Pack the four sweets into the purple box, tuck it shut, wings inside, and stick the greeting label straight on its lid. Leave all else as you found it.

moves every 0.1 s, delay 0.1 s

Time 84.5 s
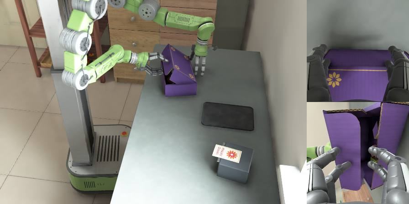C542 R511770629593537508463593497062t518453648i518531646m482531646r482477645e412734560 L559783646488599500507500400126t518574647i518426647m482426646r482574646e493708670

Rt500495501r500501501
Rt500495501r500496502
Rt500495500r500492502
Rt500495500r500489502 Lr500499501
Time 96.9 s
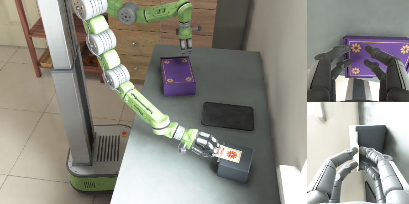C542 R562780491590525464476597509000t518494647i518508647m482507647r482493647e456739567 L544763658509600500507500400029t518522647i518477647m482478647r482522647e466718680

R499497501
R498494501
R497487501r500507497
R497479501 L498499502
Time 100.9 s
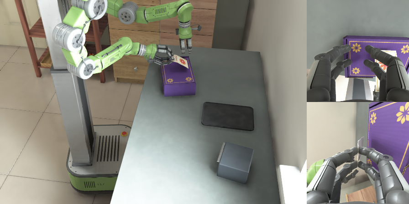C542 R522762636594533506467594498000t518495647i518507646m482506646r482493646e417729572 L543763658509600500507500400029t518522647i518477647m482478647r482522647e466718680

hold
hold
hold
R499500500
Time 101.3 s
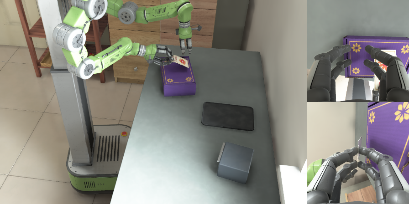C542 R522762636594534507466594497000t518495647i518507646m482506646r482493646e417729572 L543763658509600500507500400029t518522647i518477647m482478647r482522647e466718680

hold
R499500500
hold
hold
R499504500 L499501496
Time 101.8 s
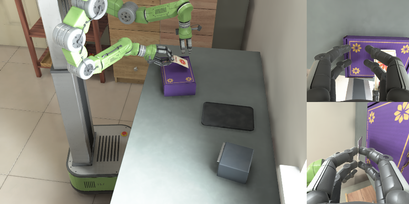C542 R522763636594534507466594497000t518495647i518507646m482506646r482493646e417729572 L543763658509600500507500400029t518522647i518477647m482478647r482522647e466718680

R499509499 L500503490
R499512499500500501500i500492497m500492497r500508496 L500504485
R499513499500500502500 L500504482
R499509500500500503500 L500504484
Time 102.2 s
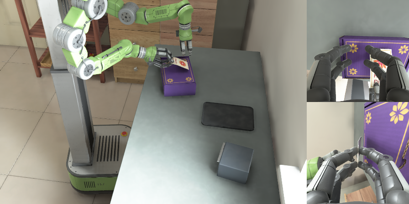C542 R522767636594535507465594498000t518495647i518507646m482506646r482493646e417730572 L544765653509600500507500400029t518522647i518477647m482478647r482522647e467718677

R499505500500500504500 L500503486
R498503501500500504500 L500503487
R498504501499500504500 L499503488
R498504501499500504500 L499503488
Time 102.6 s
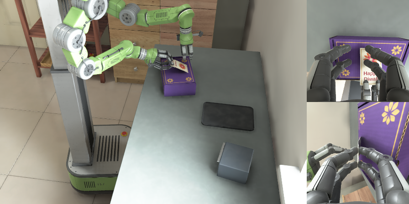C542 R522770636592540506460592497000t518495647i518508646m482505646r482493646e417729573 L544767647509600501507500400029t518522647i518477647m482478647r482522647e468718675

R499503500500500504500 L500503488
R499503500500500505500 L500503488
R499504500500500506500 L500505489
R498504500499500509500 L500507492
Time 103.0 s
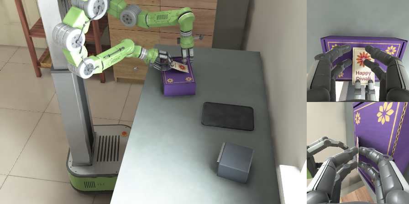C542 R522771636589545506455589497000t518495647i518508646m482505646r482493646e417729574 L545768642509600500507500400029t518522647i518477647m482478647r482522647e469718673

R498504501499500510500 L499509494
R499503501499500510500e502499507 L499511495
R499502501499500509500 L499513496
R499501501500500506500e501504504 L499514498e500502499
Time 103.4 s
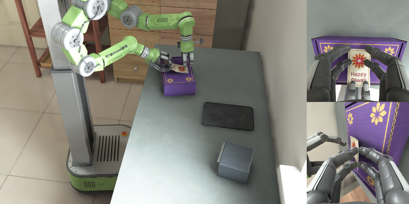C542 R521774636582557505443582496000t518495647i518508646m482505646r482493646e418728576 L545773639509600500507500400029t518522647i518477647m482478647r482522647e470720671

L499514500
L499513501
L499511500
L499510501
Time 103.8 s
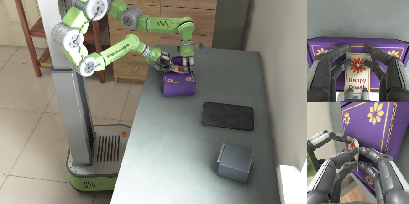C542 R521774636579561505439579496000t518495647i518507646m482506646r482493646e418729577 L545778638509600500507500400029t518522647i518477647m482478646r482522647e470721671

L499512501m500500501
hold
Lr500502501
hold
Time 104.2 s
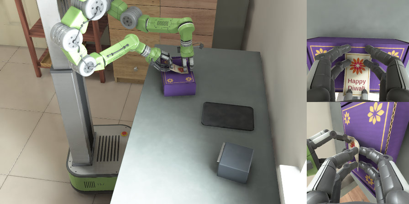C542 R521774636579561505439579496000t518495647i518508646m482506647r482493646e418729578 L545779638509600500507499400029t518522647i518477647m482477645r482521646e471721671

Lr500502502
Rm500491495 L499512502m500500502
L499513502501500499500r500503502
L499514501502500499500m500501503
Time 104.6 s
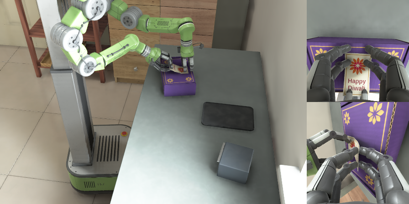C542 R521774636579561505439579496000t518495647i518508646m482506647r482493646e418729578 L545779638509600500507499400029t518522647i518477647m482477645r482521646e471721671

hold
L499514502r500504503
L499514502501500499500
Lr500505503
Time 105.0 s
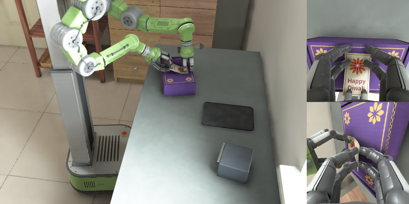C542 R521774636579561505439579496000t518495647i518508646m482506646r482493646e418729578 L545779637509600502507501400029t518522647i518477647m482477646r482521646e471720670

hold
R501501500
Lr500506503
R501500500
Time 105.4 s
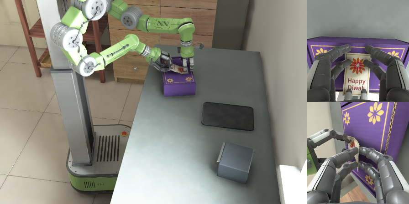C542 R521775636579561505439579496000t518495647i518507646m482506646r482493646e418729578 L545779637509600502507501400029t518522647i518477647m482477646r482521646e471720670

hold
R502501500 Lr500507503
hold
Lm500501502
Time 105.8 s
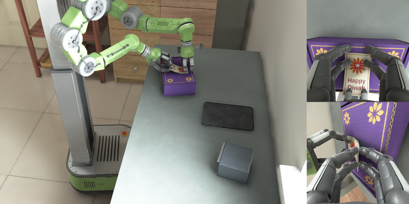C542 R521775636579561505439579496000t518495647i518507646m482506646r482493646e418729578 L545779637509600502507501400029t518522647i518477647m482477647r482521646e471720670

Lr500508504
Rm500491496r500507497
Rt500503499i500497499m500496499r500503499 Lm500501502
Rt500499500i500501500m500501500r500499500 Lr500509503
Rt500498500i500502500m500501500r500498500
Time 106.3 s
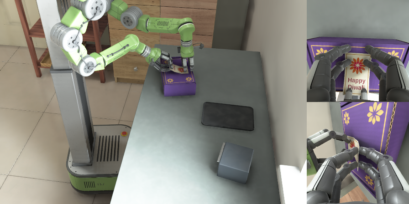C542 R521775636579561505439579496000t518495647i518508646m482506646r482493646e418729578 L545778637509600502507501400029t518522647i518477647m482477647r482521646e471720670

Rt500497500i500503500m500502500r500498500
Rt500497500i500503500m500502500r500498500 Lr500510503
Rt500497500i500504500m500503500r500497500 Lm500501501
Rt500492500i500509500m500508500r500492500
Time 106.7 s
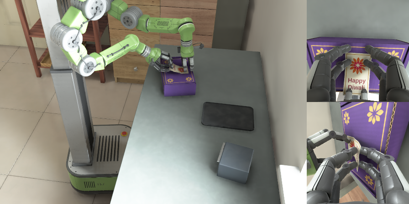C542 R521775636579561505439579496002t518492647i518510646m482508647r482491646e418729578 L545778638509600502507501400029t518522647i518477647m482478647r482521646e471720670

Ri500510500r500493500 Lr500510503
Rt500494500i500509500r500495501
Ri500506500 Lr500511503
hold
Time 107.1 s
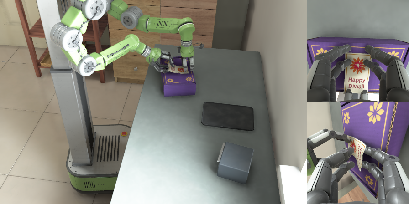C542 R521775636579561505439579496019t518484647i518520647m482515647r482484646e418729578 L545778638509600502507501400029t518522647i518477647m482478647r482522646e471720670

Lm500500501
Ri500500499
hold
Ri500499500 Lr500511504
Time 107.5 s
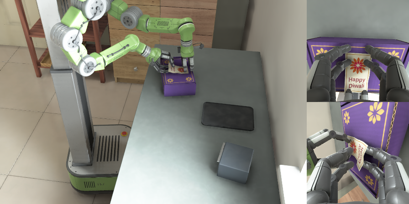C542 R521775636579561505439579496022t518483647i518522646m482516647r482483647e418729578 L545778638509600502507501400029t518522647i518477647m482478647r482522646e471720670

Ri500498500 Lr500512504
R499500499
R497498499i500498500
R494497499
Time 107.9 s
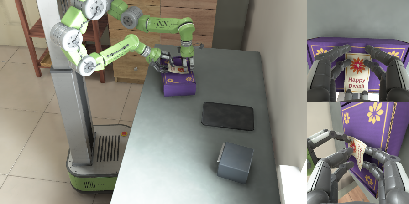C542 R521775636579561505439579496021t518483647i518520647m482516647r482483647e418729578 L545778638509600502507501400029t518522647i518477647m482478646r482522646e471720670

R490498498 Lr500513504
R487499497i500499499 Lm500500501
R485498496e496501489 L499515502e496506501
R486496497e496503488 Lm500498502e496505501
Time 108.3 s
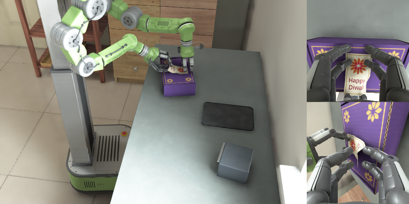C542 R518774636579561506439579496019t518483647i518518647m482516647r482483647e417728575 L545779637509600501507501400029t518522647i518477647m482479646r482523646e471720670

R486496495i500498500e496502487 Lm500498502e495504501
R486494491500502500500 Lm500497502
R488493486500504500500
R491493485500504501500
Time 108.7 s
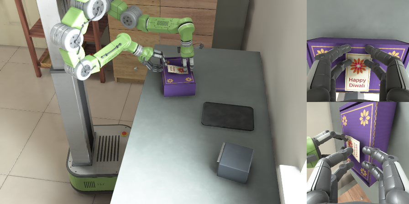C542 R510771633579561505439579497017t518483647i518517647m482516647r482483647e415728569 L545778637509600501507500400029t518522647i518477647m482479646r482523646e471720670

R496496491 Lm500496502
hold
R502500500
Lm500496502
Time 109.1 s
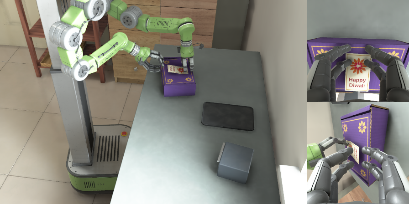C542 R507769629579561502439579499017t518483647i518516647m482516647r482483647e413726566 L545778637509600501507501400029t518522647i518477647m482479646r482523646e471720670

R502500500500501500500 L498512503m500495502
R501498496500502500500 L498505503r500512505
R500493491500504500500e498501498 L497498503
R499488485499506500500e496505497 L493494504m500496501e496501501
